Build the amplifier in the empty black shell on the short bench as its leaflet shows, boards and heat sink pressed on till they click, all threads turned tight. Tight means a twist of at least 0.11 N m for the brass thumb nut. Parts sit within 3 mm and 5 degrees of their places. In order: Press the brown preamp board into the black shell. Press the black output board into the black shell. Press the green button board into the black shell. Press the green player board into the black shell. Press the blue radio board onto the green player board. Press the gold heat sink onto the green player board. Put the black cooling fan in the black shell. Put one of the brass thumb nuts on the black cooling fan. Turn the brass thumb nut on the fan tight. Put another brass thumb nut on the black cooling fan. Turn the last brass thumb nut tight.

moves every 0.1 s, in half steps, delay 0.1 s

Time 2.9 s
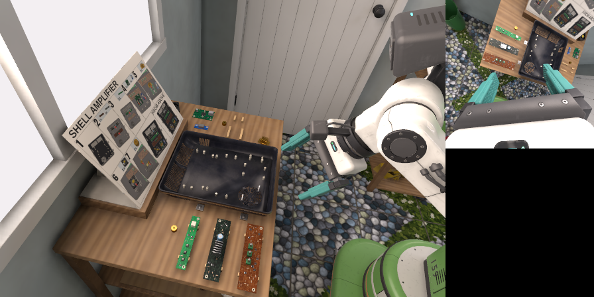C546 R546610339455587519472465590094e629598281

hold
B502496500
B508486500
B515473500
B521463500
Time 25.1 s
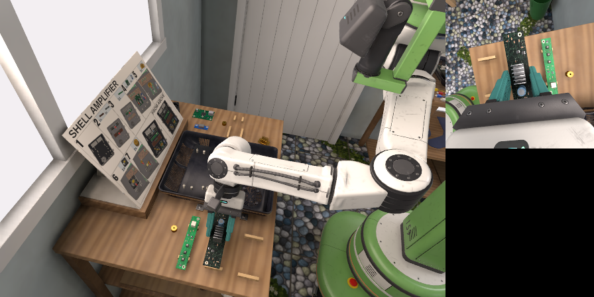C546 R510673338491590457402500520041e587599329

R473484586
R472494596
R471498601e433504543
R469498601
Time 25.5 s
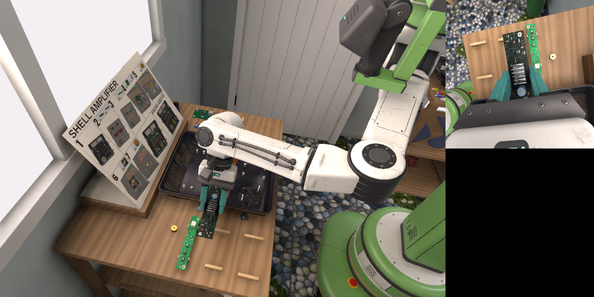C546 R505669356491590456402500520041e574599336

R469500601
R469500603
R469500603
R469500601
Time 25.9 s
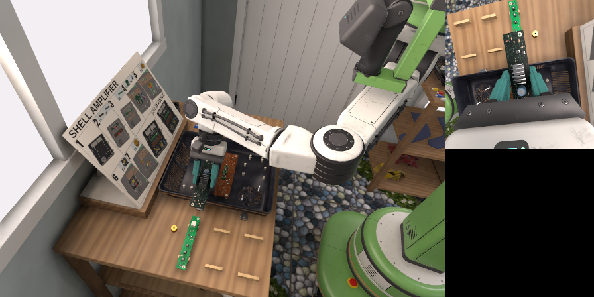C546 R498669378492590456402500519041e560602349

R470504597
R473516588
R480528572e460514560
R485540552
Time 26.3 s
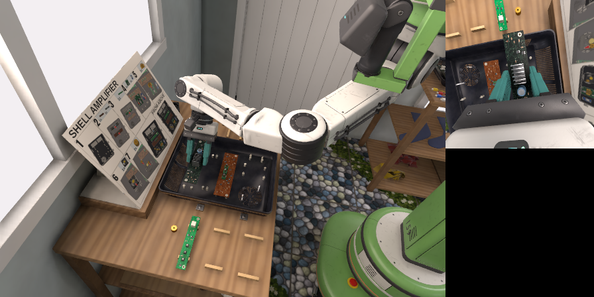C546 R492672398492590456402500519041e549605363

R490548534
R496550518
R498542507
R500530500
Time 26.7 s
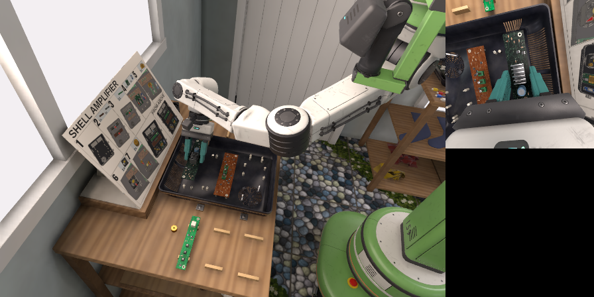C546 R490682404492590456402500519041e547610369

R500516500
hold
hold
hold
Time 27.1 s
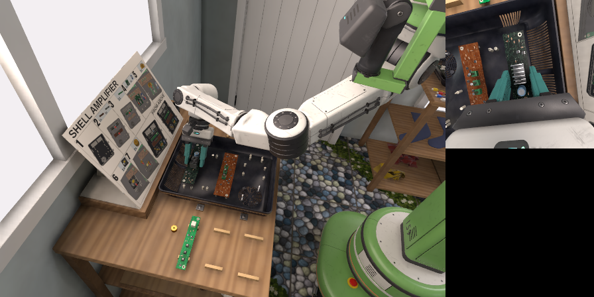C546 R490685404491590456402500520041e548612369

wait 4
R500502500
R500506500
R500510500
R499510498
R499510498498500501500
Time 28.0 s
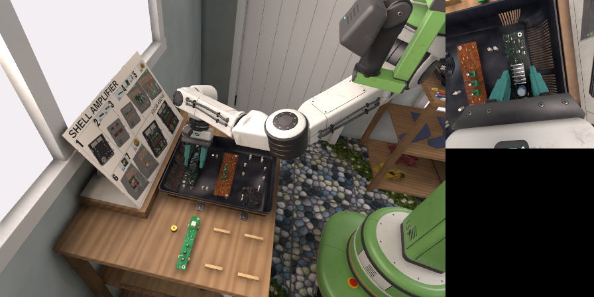C546 R490687404492590456402500519041e548613369

R500510500
R501510502
R500508500
R500508500
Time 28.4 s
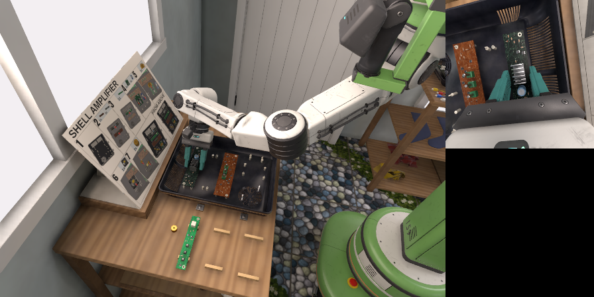C546 R490689404491589456402500519041e548614370

R500510500
R500510500
R500510500
R500512500
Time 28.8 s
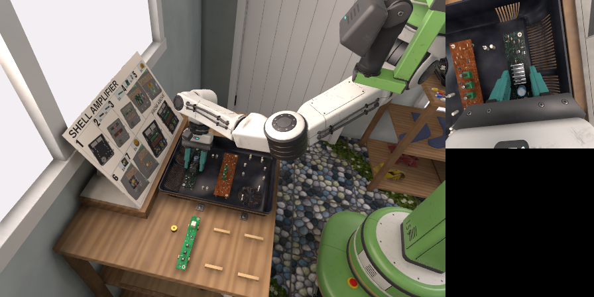C546 R490690404491589456402500520041e548614370

R500514500
R500518500
R500520500
R500500500
hold
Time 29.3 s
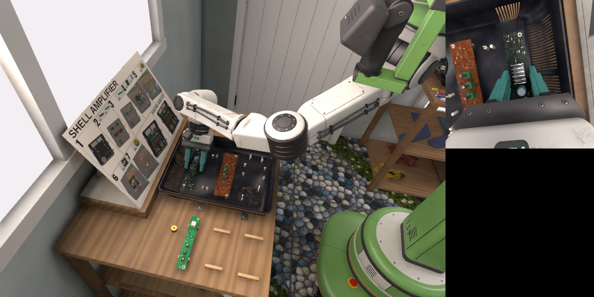C546 R490691404491589456402500520041e548615370

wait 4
R501498502
hold
R500496500
hold
hold
R500496500500500500510
R501496502500500500507
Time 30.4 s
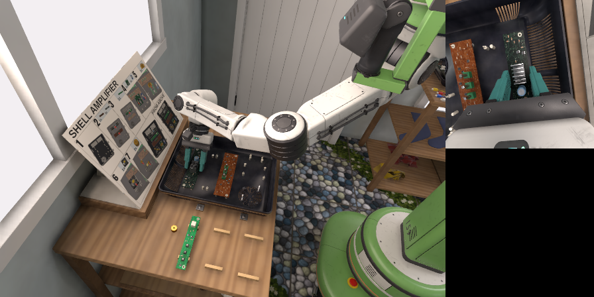C546 R490691404491589456402500520041e548615370

hold
R500498500
hold
hold
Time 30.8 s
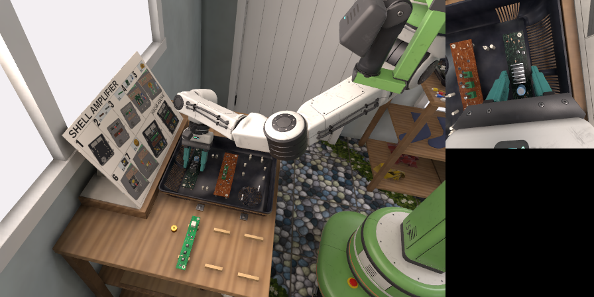C546 R490690404491589456402500520048e548615370

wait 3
R501490502
R500480500
R499464498
R501450496
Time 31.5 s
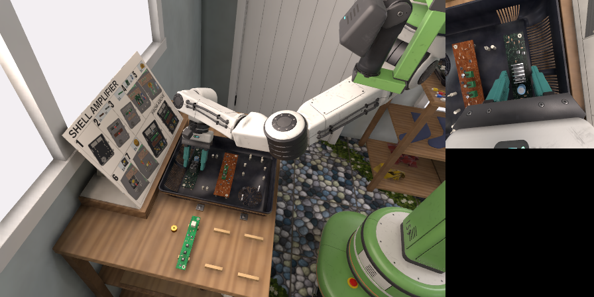C546 R490688404491589456402500519048e548613369

R500440485
R501438471500500500497
R501446450
R501458432
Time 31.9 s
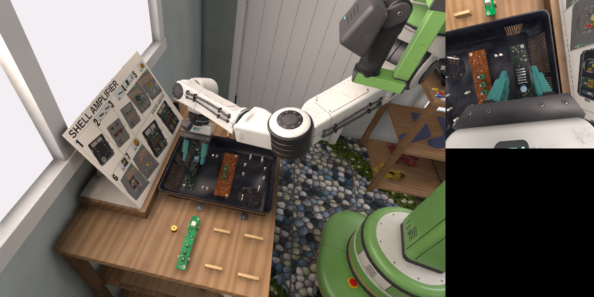C546 R490675400491589456402500520048e550606363

R499472411e531472446
R500482399
R503486392
R502486390
